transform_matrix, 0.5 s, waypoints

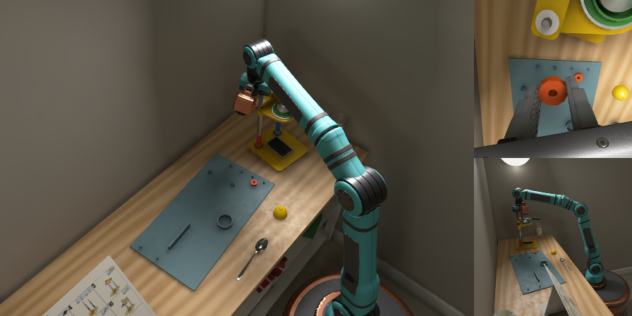R 756 46 317, 1 2 -100, -74 -67 -2, 29. Base. Camera -181 640 1347, 56 -31 -77, -49 -87 0
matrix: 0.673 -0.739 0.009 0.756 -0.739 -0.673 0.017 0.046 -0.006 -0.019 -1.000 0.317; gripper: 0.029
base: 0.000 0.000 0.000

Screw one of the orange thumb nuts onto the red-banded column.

matrix: 0.664 -0.748 -0.003 0.782 -0.748 -0.664 -0.001 0.003 -0.001 0.003 -1.000 0.333; gripper: 0.015
